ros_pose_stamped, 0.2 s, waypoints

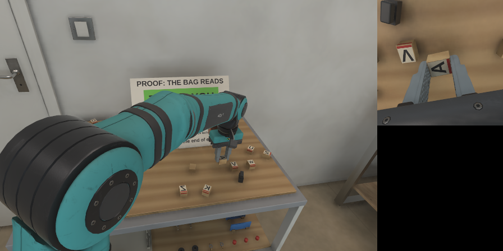R 660 -438 67, 0 0 -100, -20 98 0, 29. Camera 47 -225 631, 82 -11 -56, -9 -99 5
pose: {position: {x: 0.6600, y: -0.4381, z: 0.0668}, orientation: {x: -0.103, y: 0.995, z: 0.001, w: 0.000}}
gripper: {position: 0.0290}

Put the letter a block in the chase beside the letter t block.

pose: {position: {x: 0.6681, y: -0.3741, z: 0.1003}, orientation: {x: -0.099, y: 0.995, z: 0.000, w: 0.001}}
gripper: {position: 0.0199}
